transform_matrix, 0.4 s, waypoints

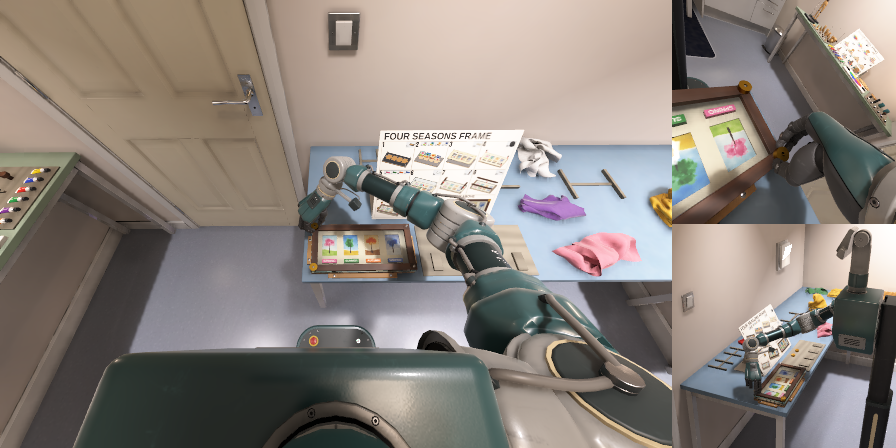R 463 67 833, 1 0 -100, -55 83 0, 16, tips 16 33 123, 23 63 125, 6 65 125, -10 40 59, -21 40 53. Base. Head 0 62. Camera 119 -3 1495, 47 0 -88, 0 -100 0
matrix: -0.834 -0.551 0.008 0.463 -0.551 0.835 0.001 0.067 -0.007 -0.004 -1.000 0.833; gripper: 0.016; thumb: 0.016 0.033 0.123; index: 0.023 0.063 0.125; middle: 0.006 0.065 0.125; ring: -0.010 0.040 0.059; little: -0.021 0.040 0.053
base: 0.000 0.000 0.000
head: 0.001 1.081

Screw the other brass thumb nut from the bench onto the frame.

matrix: -0.980 0.199 0.007 0.460 0.199 0.980 0.006 0.070 -0.006 0.007 -1.000 0.835; gripper: 0.001; thumb: 0.016 0.049 0.118; index: 0.022 0.057 0.123; middle: 0.006 0.055 0.121; ring: -0.010 0.041 0.057; little: -0.021 0.041 0.052
